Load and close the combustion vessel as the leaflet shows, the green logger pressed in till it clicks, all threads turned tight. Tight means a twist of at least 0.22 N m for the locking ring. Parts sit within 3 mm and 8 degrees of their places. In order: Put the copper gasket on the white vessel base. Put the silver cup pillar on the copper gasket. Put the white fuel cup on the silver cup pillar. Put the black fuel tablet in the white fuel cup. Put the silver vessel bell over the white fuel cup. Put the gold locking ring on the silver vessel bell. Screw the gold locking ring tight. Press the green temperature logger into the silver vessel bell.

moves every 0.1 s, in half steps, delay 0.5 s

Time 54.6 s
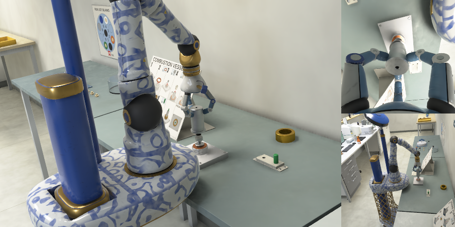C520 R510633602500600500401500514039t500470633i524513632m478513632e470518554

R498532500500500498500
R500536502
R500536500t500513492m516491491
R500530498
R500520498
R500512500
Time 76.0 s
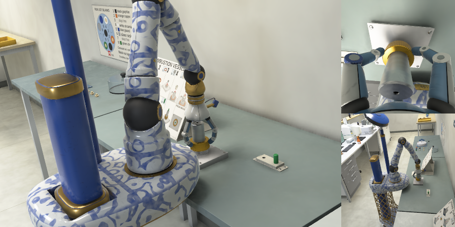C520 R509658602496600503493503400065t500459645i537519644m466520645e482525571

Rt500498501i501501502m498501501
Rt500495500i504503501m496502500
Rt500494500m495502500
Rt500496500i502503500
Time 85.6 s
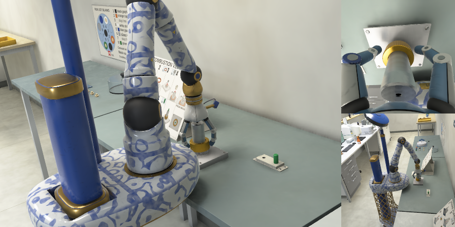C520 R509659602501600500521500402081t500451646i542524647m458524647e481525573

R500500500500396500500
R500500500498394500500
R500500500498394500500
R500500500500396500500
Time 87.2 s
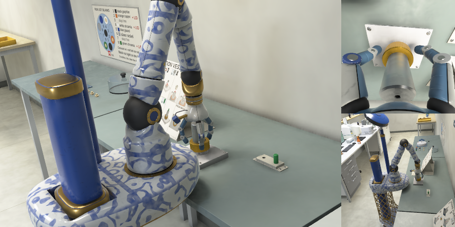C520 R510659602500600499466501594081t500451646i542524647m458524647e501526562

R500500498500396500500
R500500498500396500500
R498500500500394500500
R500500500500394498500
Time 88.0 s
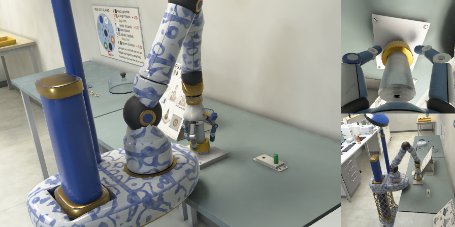C520 R510659602500600500408500461081t500451646i542524647m458524647e514530555

Rt500506494i494497494m506497494
Rt500501500i497499498m505497494
Rt500501501i498499500m502499498
R500498498500504500500t500508499i491495499m507496500
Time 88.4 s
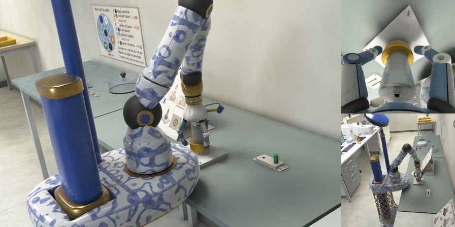C520 R510659602500600500454500411075t500455646i540523646m460523646e519533552

R500500498500522500500t500516495i481489495m515491498
R500500500500546500500t500523492i474485490m523487493
R500498500500574500500t500522493i475486491
R500500498500596500500m522487493
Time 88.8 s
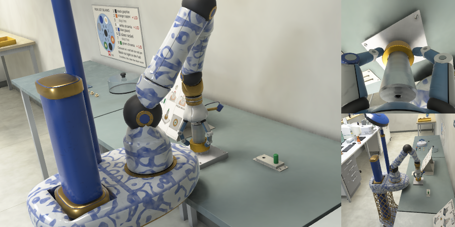C520 R510659602500600500462500408069t500457644i537522643m465520641e520533551

R500500498500604500500
R500498498500606500500
R500498498500608500500
R500498498502606500500
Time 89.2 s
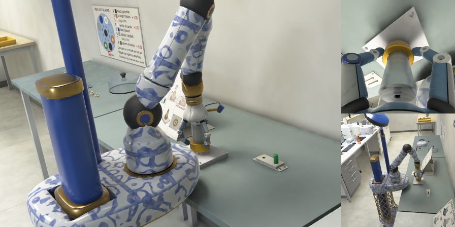C520 R510659602500600500440500420065t500458643i536520643m466520642e516531553

R500498498500606500500
R500498498500606500500i478485491
R498500498500606500500
R498498498500604500500
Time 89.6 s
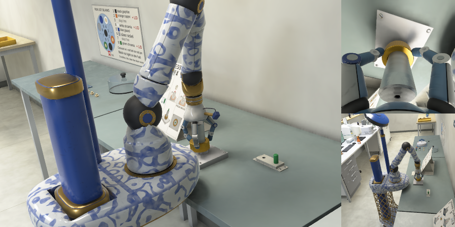C520 R510659602500600500401500488065t500458643i535521643m465519643e509528557

R498498498500606502500
R498498498500606502500
R498498498500606500500
R498498498500604500500i478484491m524487491
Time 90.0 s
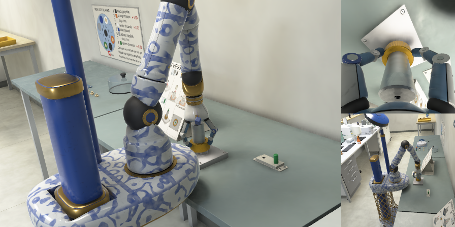C520 R510659602500600500423500564065t500459643i534521643m465519643e503526561

R498498498500604502500
R496498498500606502500
R496498498502606500500
R496498498502606500500
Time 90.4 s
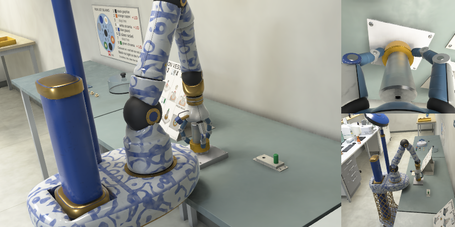C520 R510659602500600500495500600065t500459643i534521643m465520643e498525564

R496498500500606502500
R498498500500606502500
R498498500502606500500i477482490
R498498500502604500500
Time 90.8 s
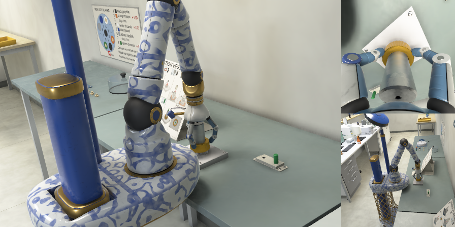C520 R510659602500600500569500572065t500459643i535521644m465520643e493525566

R498498502502604502500
R498498502502606502500
R498498502502606500500
R498498502502606500500
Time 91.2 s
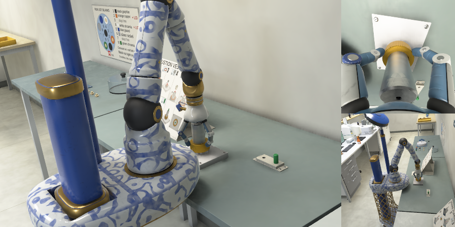C520 R510659602500600500600500499065t500460643i536521644m466520643e489525569

R500498502502606500500
R500498502502602500500i475484490m521486492
R500498500502582500500
R502498500500562500500
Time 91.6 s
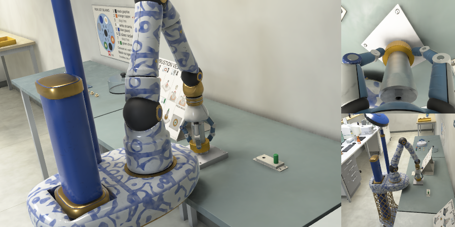C520 R510660602500600500568500426065t500459643i536520644m466521643e484525572

R502496500500554500500i473487490m519484493
R502498500502552500500
R502498498502552500500i472489490m518482493
R500498498500550500500i471493490m517478492
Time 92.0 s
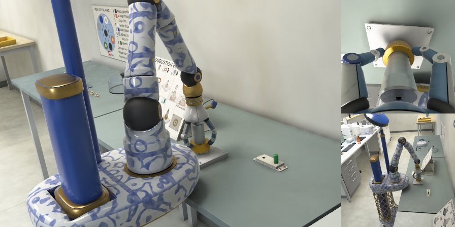C520 R509660602500600500496500400065t500459643i537519644m467521643e479526575

R498498500500532500500i470498490m517475491
R498498498500514498500i468501490m515474491
Ri467504490m515473491
Ri468505491m515472491
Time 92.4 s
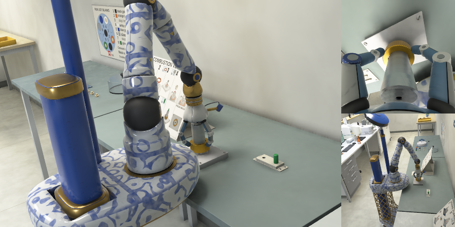C520 R510660602500600500457500410065t500459643i539514643m469525643e477527576

Rt500515496i475501494m515479494
Rt500505499i492499499m505493499
Rt500500501i502497501m500501501
Rt500500502i502497502m499501502
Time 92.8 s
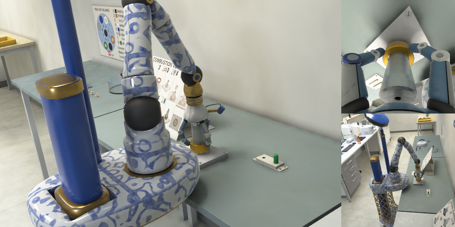C520 R510659602501600501442501419065t500460643i539510643m468526643e475527577

Rt500500502i503497502m498501503
Rt500499502i502498501m498501502
Rt500495501i504502501m495502501
Rt500494501i503508501m493499501
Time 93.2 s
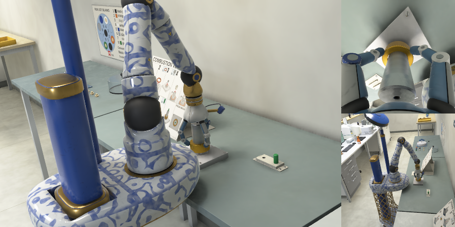C520 R510659602501600500441501419067t500458644i538514644m468526643e475527577

Rt500496500i501509501m493498500
Ri499508500m495497500
hold
Ri499503500
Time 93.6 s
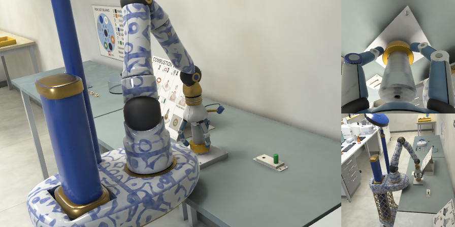C520 R509659602501600500440501420073t500455646i543513646m465528646e475527577

Rm499499500
hold
Ri500501500
R500496500
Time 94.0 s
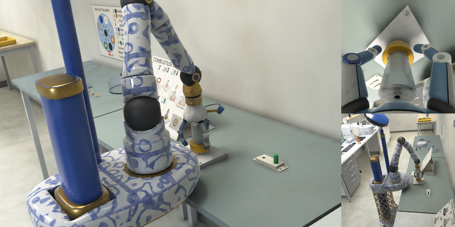C520 R509659602501600500440501420081t500451647i543522646m458525646e475527577

R500472500
R500444500
R500422498e469472442
R502412500t500503500i498499500m503499500e466472435
R508416499502500498500t500508496i493496496m507496496e478476428
R516426495506498496500t500512492i490494492m510494492e492480424
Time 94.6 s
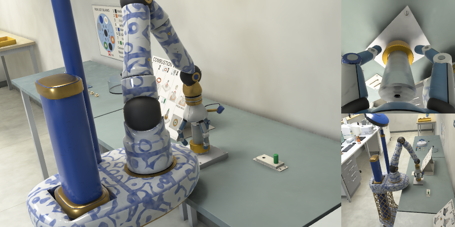C520 R510657602501600500440501420082t500451647i543524647m458524646e474526575

R525442490507496491500t500512490i490494490m510494489e502484432
R539464487511496487500t500513490i489494490m511494490e498490448
R549478486515496483500i490494493m510494493e482496471
R563484481518494478500i491495496m509495497e476498482
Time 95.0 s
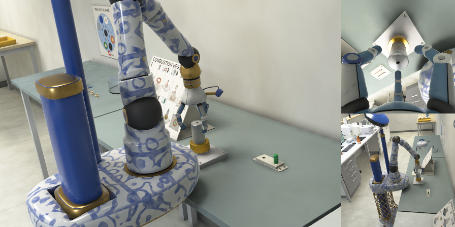C520 R510639602502600502441503420076t500454646i540523646m460523646e468519559

R576488477520492474500t500502499e489498485
R586500473514492473500t500503500i496498500e523496486
R590516470508492475500i499500500m501500500e557496481
R578526469502494480500t500498500i495497498m505497498e576500473
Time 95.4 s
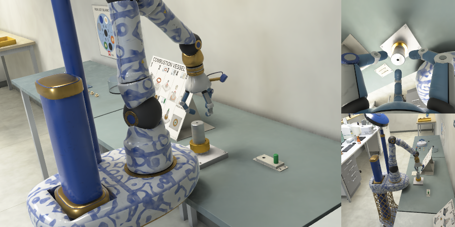C520 R519630600510599511444515419044t500470634i526515634m474515634e467517548

R560530471499496486500t500502500i499499500m500499500
R548530474497494490500t500503499i498498499m502499499
R553538467494494495500t500507497i495497497m505497497
R558550455490492499500t500502500i501501501m499501501
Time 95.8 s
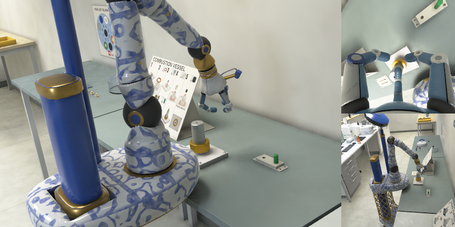C520 R537630595526594524454534418033t500474633i520512633m480512633e473516544

R560558449484492505500
R560558447479492514500
R556554449478492522500
R550550454480494526500
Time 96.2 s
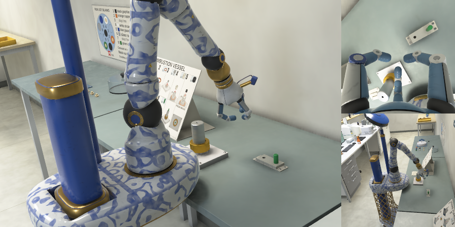C520 R550637588532592523460535415026t500477632i517510631m483510631e491518538

R541542462484496525500e583554465
R532532471486496521500e571554464
R524522480489496515500e550542474
R515514487493498511500e531530485
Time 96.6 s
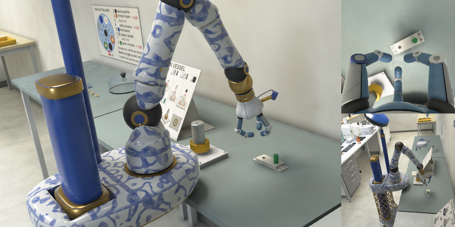C520 R563650577520597512463519409029t500477633i519511633m481511633e512526535

R507508493e515518493
R502504498498500502500e506506497
R502500500e502502500
hold
